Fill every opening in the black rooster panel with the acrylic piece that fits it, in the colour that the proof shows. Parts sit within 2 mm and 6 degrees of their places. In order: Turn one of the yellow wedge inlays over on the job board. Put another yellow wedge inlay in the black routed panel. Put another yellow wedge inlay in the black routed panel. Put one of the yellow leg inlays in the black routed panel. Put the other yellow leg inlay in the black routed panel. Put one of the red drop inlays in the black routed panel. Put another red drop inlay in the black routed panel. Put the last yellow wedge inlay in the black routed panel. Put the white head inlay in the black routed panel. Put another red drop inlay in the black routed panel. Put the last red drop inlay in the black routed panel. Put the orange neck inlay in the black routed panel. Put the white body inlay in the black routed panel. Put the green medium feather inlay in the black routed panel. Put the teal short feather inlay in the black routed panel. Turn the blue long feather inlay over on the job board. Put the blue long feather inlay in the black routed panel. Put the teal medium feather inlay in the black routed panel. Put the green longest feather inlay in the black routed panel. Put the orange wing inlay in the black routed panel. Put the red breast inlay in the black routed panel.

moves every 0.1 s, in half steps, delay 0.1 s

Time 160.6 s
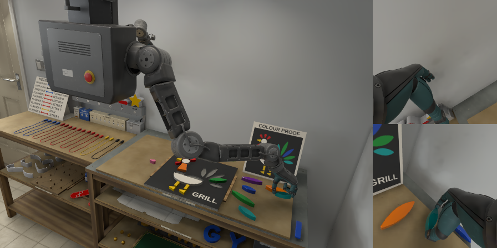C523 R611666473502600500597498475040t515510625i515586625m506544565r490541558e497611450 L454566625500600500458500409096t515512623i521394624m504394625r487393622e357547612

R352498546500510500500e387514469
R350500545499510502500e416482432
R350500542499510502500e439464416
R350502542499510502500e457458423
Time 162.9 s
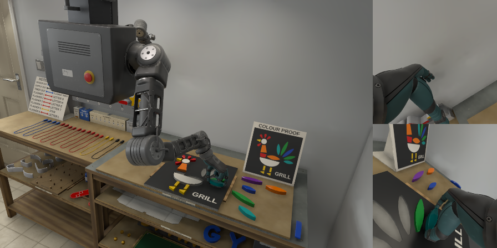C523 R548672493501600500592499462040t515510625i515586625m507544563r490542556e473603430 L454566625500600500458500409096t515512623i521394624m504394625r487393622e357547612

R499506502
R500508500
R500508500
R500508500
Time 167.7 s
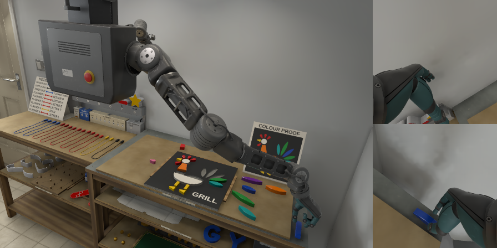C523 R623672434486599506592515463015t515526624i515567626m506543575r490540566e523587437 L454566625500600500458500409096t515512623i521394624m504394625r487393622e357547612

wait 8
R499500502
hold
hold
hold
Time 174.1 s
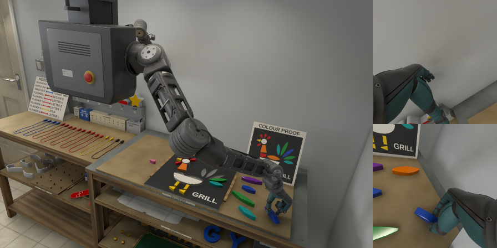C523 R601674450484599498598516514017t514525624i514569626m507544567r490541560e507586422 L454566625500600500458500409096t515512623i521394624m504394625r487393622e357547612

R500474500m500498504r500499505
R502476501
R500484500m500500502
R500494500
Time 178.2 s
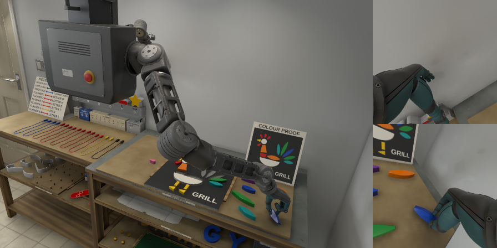C523 R601673448501600500599499513006t515533624i515563626m506544575r490540566e499587420 L454566625500600500458500409096t515512623i521394624m504394625r487393622e357547612

R512500501i500499500
R512498501
R512498501
R512498501i500499499
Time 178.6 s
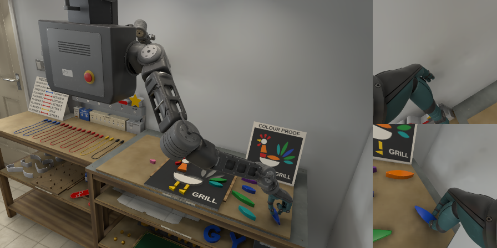C523 R604672448501600500599499513006t515532624i515562626m506544575r490540566e501587421 L454566625500600500458500409096t515512623i521394624m504394625r487393622e357547612

R512498501
R510494500
R507490501
R504484501
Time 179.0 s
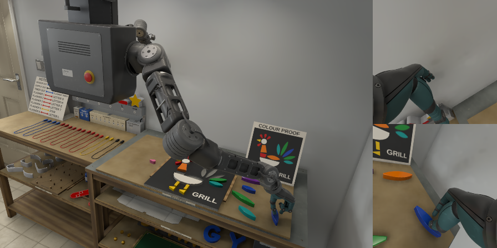C523 R606672448501600500599499513005t515532624i516561625m506544575r490540566e502587421 L454566625500600500458500409096t515512623i521394624m504394625r487393622e357547612

R504482501
R501488498
R500494500
hold
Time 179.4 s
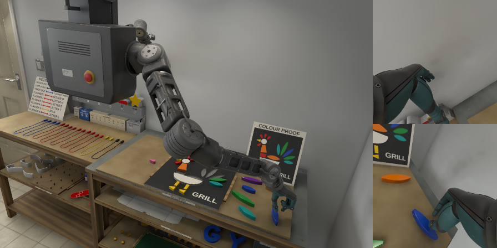C523 R606669448501600500599499513005t515532624i516561625m506544575r490540566e502586420 L454566625500600500458500409096t515512623i521394624m504394625r487393622e357547612

hold
hold
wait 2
R498502499500510500500t500487500i499513500
R494502498500520500500t500485500i499515500
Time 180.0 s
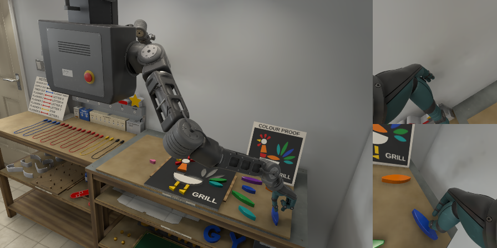C523 R606669448501600500599499511009t515530624i515564625m506544575r490540566e502586421 L454566625500600500458500409096t515512623i521394624m504394625r487393622e357547612

R488504499500530500500i500512500
R488506499500534500500
R490508500500532500500
R493508499500526500500
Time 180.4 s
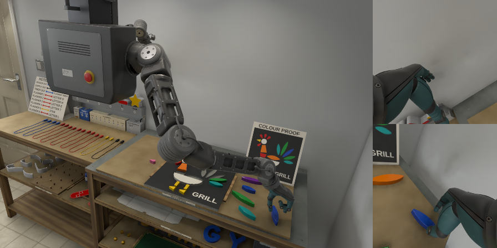C523 R604670448502600500599498489027t515518624i515576625m506544575r490540566e496594425 L454566625500600500458500409096t515512623i521394624m504394625r487393622e357547612

R496506499500516500500
R498506499
R501504498
R500504500
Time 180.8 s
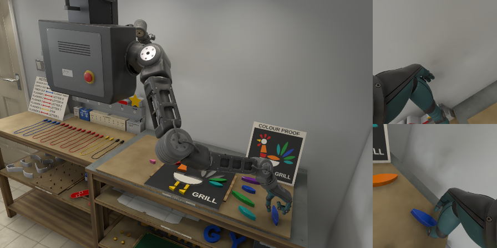C523 R604671447502600500598498482027t515517624i515576625m506544575r490540566e495596427 L454566625500600500458500409096t515512623i521394624m504394625r487393622e357547612

hold
hold
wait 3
R500508500t500505500i499496500
R499516502498500499500
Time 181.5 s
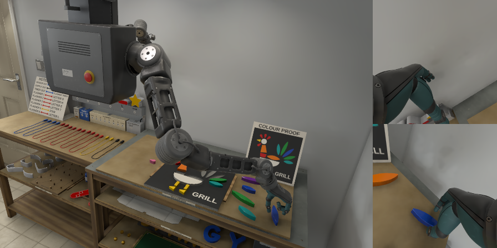C523 R604671447502600500598498482027t515518624i515575625m506544575r490540566e495597427 L454566625500600500458500409096t515512623i521394624m504394625r487393622e357547612

R499520502t500505500i500496500
R499518502t500504500i500495500
R501512498t500504500
R500508500t500504500i500496500
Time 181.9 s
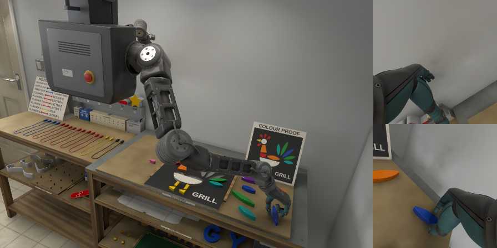C523 R604675447502600499598498482018t515524624i515570625m506544575r490540566e496598429 L454566625500600500458500409096t515512623i521394624m504394625r487393622e357547612

R500504500t500504500i500495500
Rt500504500i500495500
Rt500504500i500495500
Rt500504500i500495500
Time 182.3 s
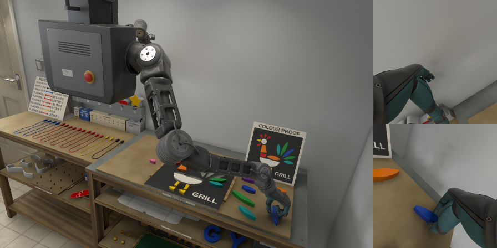C523 R604676447502600499598498482011t515528624i515565625m506544575r490540566e496598429 L454566625500600500458500409096t515512623i521394624m504394625r487393622e357547612

Rt500503499i500496499
Rt501510497i502490497m500500497r500501498
Rt502517494i503483494r500500497
Rt502519493i503482493m500500497r500500497
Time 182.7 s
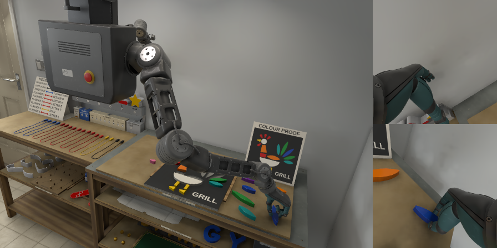C523 R604676447502600499598498482008t515530624i516563625m506544572r490541564e496598429 L454566625500600500458500409096t515512623i521394624m504394625r487393622e357547612

R500490500t502520494i503481493m500500497r500500497
R500480500m500500497r500500497
R495468506500492500500m500500497r500500497
R485462519500482500500m500500497r500500497
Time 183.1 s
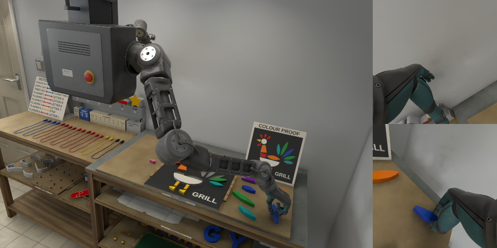C523 R603672448502600499599498483008t515530624i516563625m506544569r490540561e495597428 L454566625500600500458500409096t515512623i521394624m504394625r487393622e357547612

R467462542500456500500
R446470569498430499500m500500497r500501497
R430484590497408500500e507424439
R425492599497400500500m500500497
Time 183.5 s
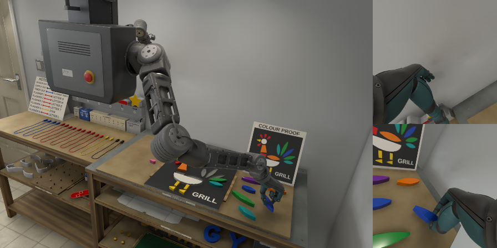C523 R593666461503600498596498527008t515530624i516563625m506544565r490541557e493586417 L454566625500600500458500409096t515512623i521394624m504394625r487393622e357547612

R431494591498408499500r500501499
R438496579498418499500e579400481
R442500574498426499500m500501499r500501499e567432499
R443500575498426499500e544472509
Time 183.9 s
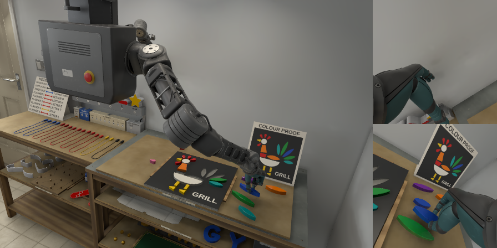C523 R579666479504600498564499577008t515530624i516563625m506544563r490542556e506569412 L454566625500600500458500409096t515512623i521394624m504394625r487393622e357547612

R441500578500424497500e510520513
R433500585501418498500e483562522
R423500597501408498500e486578534
R420500605500402497500e518556545
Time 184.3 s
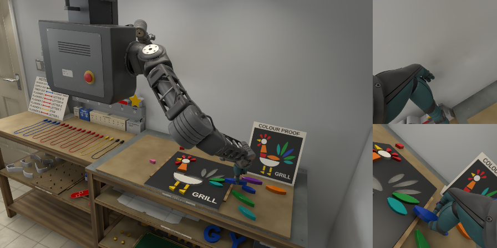C523 R565666496506600500511499599008t515530624i516563625m506545563r490543556e506577416 L454566625500600500458500409096t515512623i521394624m504394625r487393622e357547612

R427504600501404496500e550528550
R440508580501418496500e559512549
R460516550500446497500
R480518525500472500500
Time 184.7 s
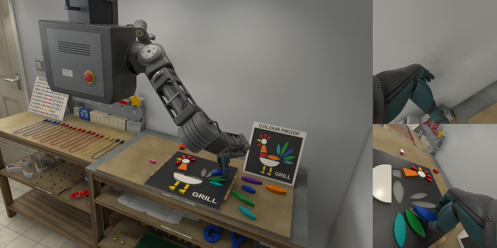C523 R553668512508600504457500590008t515530624i516563625m506545563r490543556e515582425 L454566625500600500458500409096t515512623i521394624m504394625r487393622e357547612

R493518509
R498514503500498500500
R498510499
R501504498
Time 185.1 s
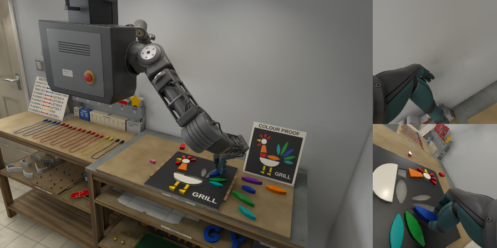C523 R552671513508600504453500588008t515530624i516563625m506545563r490543556e516583427 L454566625500600500458500409096t515512623i521394624m504394625r487393622e357547612

hold
hold
R500500500
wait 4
R502502501499502502500
R502504501
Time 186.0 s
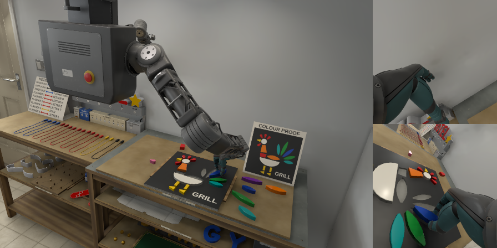C523 R552672513507600504453500589008t515530624i516563625m506545563r490543556e516584428 L454566625500600500458500409096t515512623i521394624m504394625r487393622e357547612

R500508500502502501500
R497512498
R494512495
R491508495499500502500
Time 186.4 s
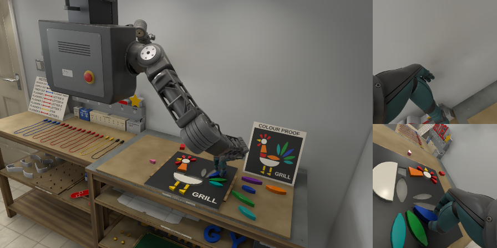C523 R552674513507600505454499589008t515530624i516563625m506545563r490543556e515585428 L454566625500600500458500409096t515512623i521394624m504394625r487393622e357547612

R492506497496500505500
R498506499494500508500
R503506502494500511500
R503506502494500511500
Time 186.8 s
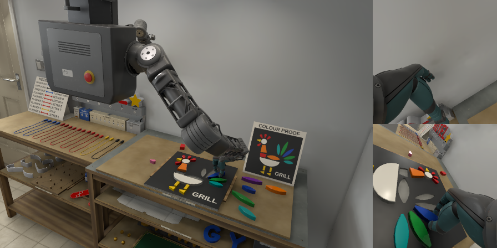C523 R551675513502600502454500589008t515530624i516563625m506545563r490543556e517585430 L454566625500600500458500409096t515512623i521394624m504394625r487393622e357547612

hold
Rt504520493
hold
hold
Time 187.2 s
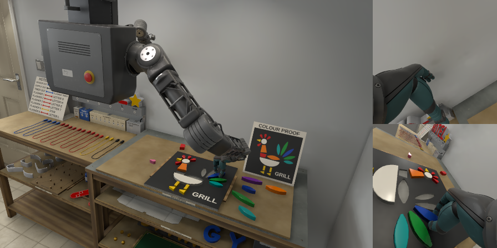C523 R551675513499600500454500589008t516531624i516563625m506545563r490543556e518585431 L454566625500600500458500409096t515512623i521394624m504394625r487393622e357547612

hold
R500500500500502500500t501510497i501490497
Rt499500500i500499500
Rt500498500i500502500
Rt500496500i500504500
R500498500500498500500t500496500i500504500
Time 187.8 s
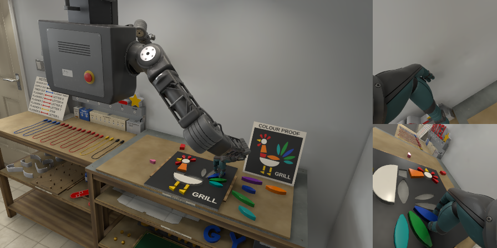C523 R551675513499600500455500589012t515528624i516565625m506545563r490543556e518585431 L454566625500600500458500409096t515512623i521394624m504394625r487393622e357547612

R500494500m500500501r500500501
R500488500t500498500i500502500m500499505r500498505
R502484497500502500500m500498507r500497506
R508478483500510500500i500501500m500499507r500498506
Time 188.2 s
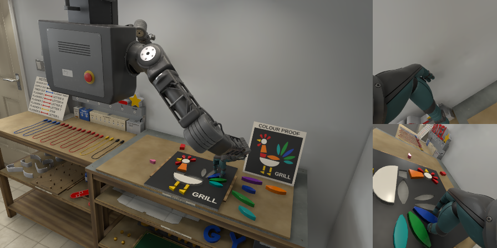C523 R551674513499600500454500589017t515525624i516568625m506544566r490541559e518584430 L454566625500600500458500409096t515512623i521394624m504394625r487393622e357547612

R516474464500524500500m500500505r500500505
R527478424500546500500m500501503
R538486390500568500500m500500502r500500502
R547494369500580500500i499500500m500500502r500500501e386508441
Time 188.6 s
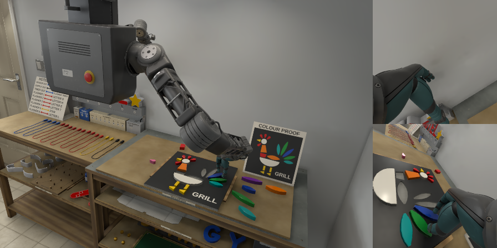C523 R555669502500600500476500597017t515524624i516569625m506544572r490540565e509580420 L454566625500600500458500409096t515512623i521394624m504394625r487393622e357547612

R550498369500582500500r500500501e362544468
R547504369500584500500e371550490
R547506369500584500500e391544506
R550506369500584500500e419530510
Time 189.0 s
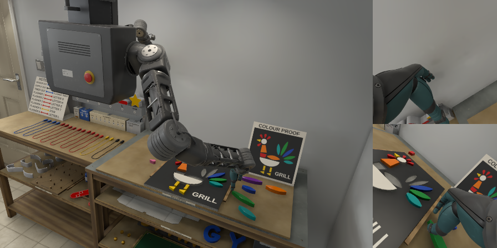C523 R566668475500600501534499594017t515524624i515569625m506543574r490540566e484588416 L454566625500600500458500409096t515512623i521394624m504394625r487393622e357547612

R545510378498578499500e445518508
R534512408498558499500e471510505
R522514446498536499500
R512512479498518499500
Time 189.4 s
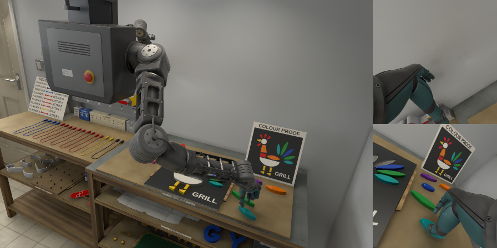C523 R574669452501600501574499568017t515524624i515569625m506543574r490540566e476591417 L454566625500600500458500409096t515512623i521394624m504394625r487393622e357547612

R504510495
R502508501
hold
hold
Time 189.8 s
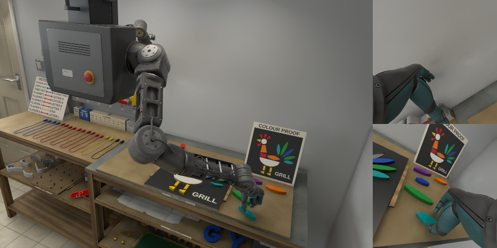C523 R575671451501600500577499564017t515524624i515569625m506543574r490540566e476592418 L454566625500600500458500409096t515512623i521394624m504394625r487393622e357547612

hold
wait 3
R500508497
R499516494499500502500
R498520496
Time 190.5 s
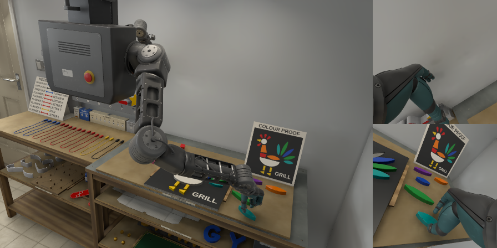C523 R575672450501600500577499564017t515524624i515569625m506543574r490540566e476592418 L454566625500600500458500409096t515512623i521394624m504394625r487393622e357547612

R500516500
R500514500
R502508501
R500504500
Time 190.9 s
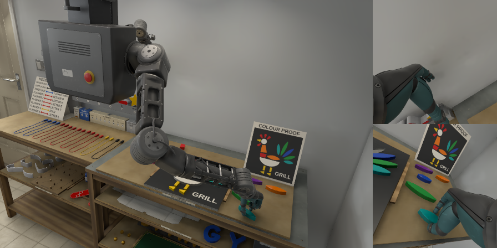C523 R575676450501600499577500564017t515524624i515569625m506543574r490540566e477593419 L454566625500600500458500409096t515512623i521394624m504394625r487393622e357547612

hold
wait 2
Rt500505500i500495500
hold
Ri501494500
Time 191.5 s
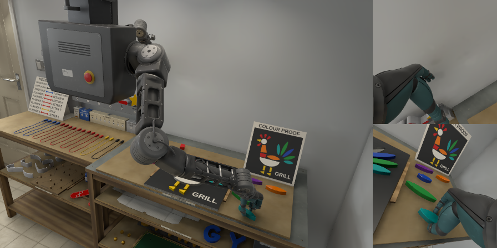C523 R575676450501600499577500564014t515527624i515567626m506543574r490540566e477593419 L454566625500600500458500409096t515512623i521394624m504394625r487393622e357547612

Rt500504500i501494500
Rt500502499i500496499
Rt501509498i501491497m500500498r500500498
Rt501515495i502486495m500500497r500500497
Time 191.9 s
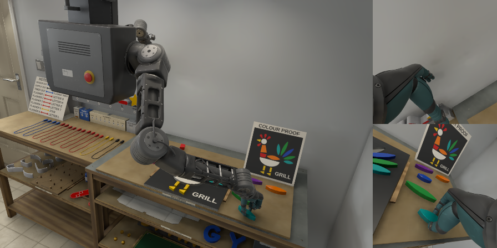C523 R575676450501600499577500564011t515528624i515564626m506544574r490540566e477593419 L454566625500600500458500409096t515512623i521394624m504394625r487393622e357547612

Rt501517495i502485495m500500497r500500497
Rt501518495i502484495m500500497r500500497
Rm500500497r500500497
R500498500t502517495m500500497r500500497
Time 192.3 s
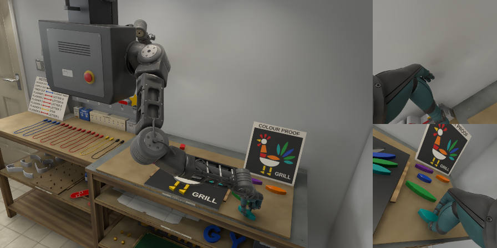C523 R575676450501600499577500564009t515529624i515563625m507544571r490540562e477593419 L454566625500600500458500409096t515512623i521394624m504394625r487393622e357547612

R500490500m500500497r500500497
R500480500500498500500
R497468508500492500500m500500497r500501498
R491460521501482498500
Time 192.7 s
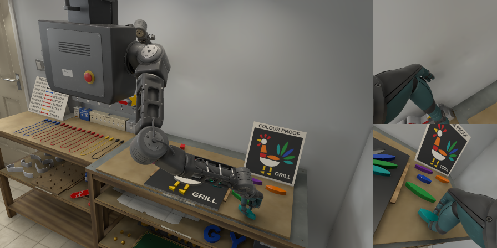C523 R575673450501600499576500564009t515530624i515563625m507544567r490540558e476592418 L454566625500600500458500409096t515512623i521394624m504394625r487393622e357547612

R473462550500456497500m500500497r500501498e500488490
R454470581500428497500e506502502
R443482605500408497500e523506506
R438490614501400496500m500501499r500502499e545500505
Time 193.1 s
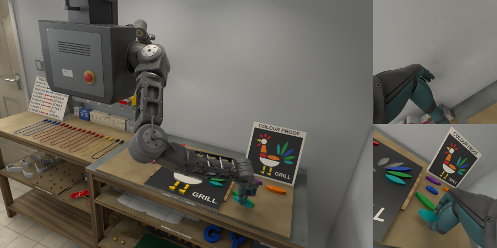C523 R570667459502600499555500583009t515530624i515563625m507544564r490542556e476590417 L454566625500600500458500409096t515512623i521394624m504394625r487393622e357547612

R436496617501396496500
R433498618501394496500
R432498619501394496500
R433498618504394495500
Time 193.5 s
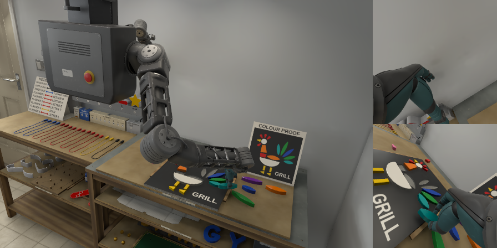C523 R555666486506600501477500597009t515530624i515563625m507545563r490543555e491590420 L454566625500600500458500409096t515512623i521394624m504394625r487393622e357547612

R433498618505394497500
R434500616504394498500
R439502610504402498500
R449508597504414498500
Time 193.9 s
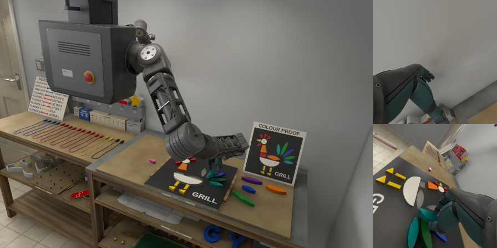C523 R541666510505600508417500556009t515530624i515563625m507545563r490544555e512592432 L454566625500600500458500409096t515512623i521394624m504394625r487393622e357547612

R464516566501440498500
R480520535500466500500
R490520513500486500500
R496516505
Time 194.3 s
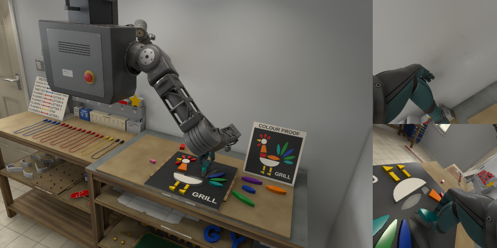C523 R534669522502599510403500523009t515530624i515563625m507545563r490544555e519594441 L454566625500600500458500409096t515512623i521394624m504394625r487393622e357547612

R499512502
R500508500
hold
hold
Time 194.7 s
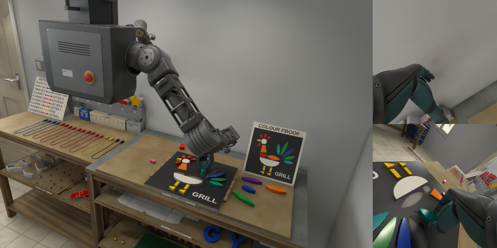C523 R534672522502599510402500521009t515530624i515563625m507545563r490544555e519595443 L454566625500600500458500409096t515512623i521394624m504394625r487393622e357547612

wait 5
R504500498
R505504497499500502500
R505508497
R500510497
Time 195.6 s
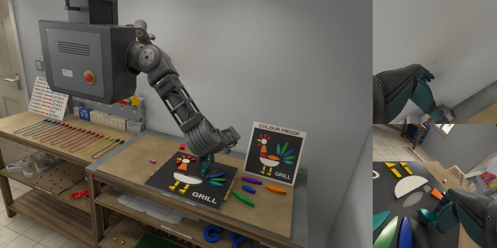C523 R535673522502600510402499521009t515530624i515563625m507545563r490544555e519595444 L454566625500600500458500409096t515512623i521394624m504394625r487393622e357547612

R498510493
R497508490498500499500
R499506494493500499500
R500504500489500501500
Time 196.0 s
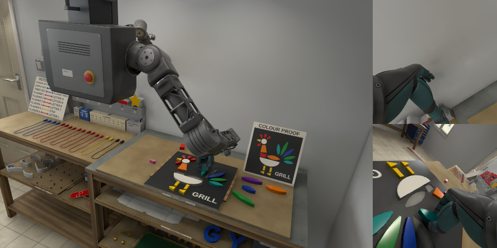C523 R534675520502600508402500521009t515530624i515563625m507545563r490544555e519595444 L454566625500600500458500409096t515512623i521394624m504394625r487393622e357547612

R502504504485500503500
R502504504486500504500
R500502503490498503500
hold
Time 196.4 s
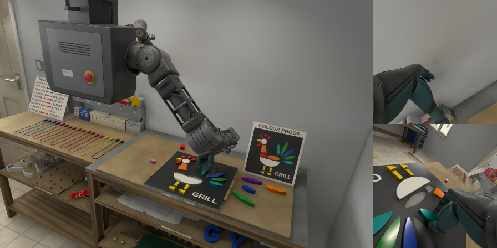C523 R534675521499600499402500521009t515530624i515563625m507545563r490544555e521596448 L454566625500600500458500409096t515512623i521394624m504394625r487393622e357547612

R500500500
hold
hold
R500500500500502500500t501508498i502491498
R500502500t499500500i500499500
